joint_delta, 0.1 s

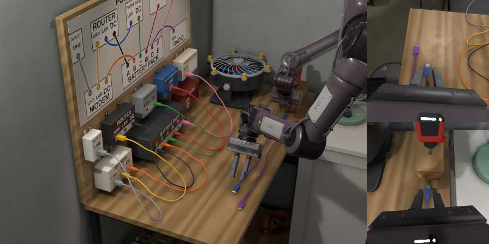R joints -11 55 -24 95 -50 -72 173, 300 -470 54, -1 -57 -82, -100 1 0, 24. L joints 22 4 -65 69 -7 -102 145, 396 51 55, 10 56 -82, 98 -18 0, 24. Torso joints 910. Base. Camera 166 1448 1085, 25 -83 -50, -96 -28 -1

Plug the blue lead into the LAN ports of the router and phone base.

R489424590469464446497500 L500499500498500501500500 B500500500
